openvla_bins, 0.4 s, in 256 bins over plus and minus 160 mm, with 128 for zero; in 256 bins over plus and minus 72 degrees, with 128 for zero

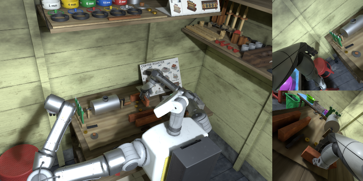R 79 67 1872, -7 82 57, -88 22 -42, 20, tips 15 31 134, 25 68 135, 6 68 135, -11 45 63. L -440 167 1242, -7 82 57, 48 53 -70, 104, tips 9 10 133, 25 -112 135, 7 -113 135, -11 -113 131. Base. Camera 1202, 7 -81 -58

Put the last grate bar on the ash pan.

129 128 129 128 128 128 13 127 128 127 128 128 128 128 128 128 128 128 127 128 128 128 128 128 128 255 128 128 128 128 128 128 128 128 128 128 128 128 128 128 128
